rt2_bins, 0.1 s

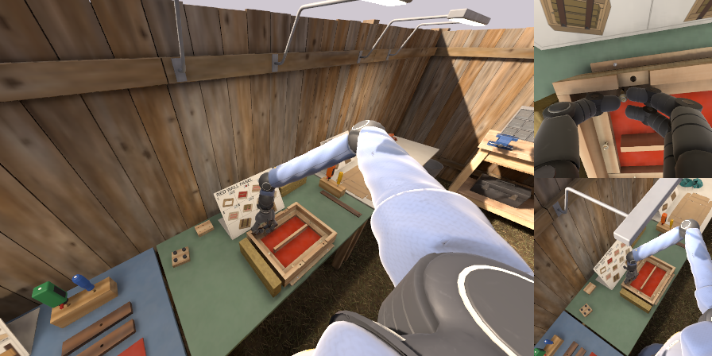R 706 -332 62, 3 5 -100, -1 -100 -5, 7, tips 0 -15 158, 15 14 160, -15 14 160. Base. Camera 134 -49 928, 71 -37 -60, -47 -88 0

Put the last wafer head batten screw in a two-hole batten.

0 128 129 127 128 128 128 244 128 128 128 128 128 128 128 128 128 128 128 128
